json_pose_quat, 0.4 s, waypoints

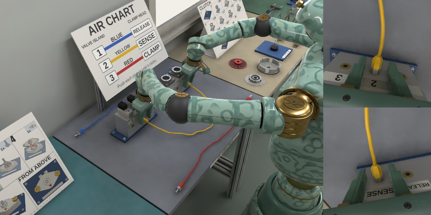R 614 -57 74, 16 0 -99, -3 100 0, 40. L 613 258 75, 9 0 -100, 1 100 0, 40. Base. Camera -86 1030 1043, 47 -59 -66, -79 -62 0
{"right": {"position": [0.614, -0.057, 0.074], "rotation": [0.078, -0.015, 0.997, 0.001], "gripper": 0.040}, "left": {"position": [0.613, 0.258, 0.075], "rotation": [0.046, 0.005, 0.999, 0.000], "gripper": 0.040}, "base": [0.000, 0.000, 0.000]}

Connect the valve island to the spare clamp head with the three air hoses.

{"right": {"position": [0.570, -0.072, 0.110], "rotation": [0.080, 0.063, 0.995, -0.005]}, "left": {"position": [0.567, 0.273, 0.111], "rotation": [0.047, -0.077, 0.996, 0.004]}}
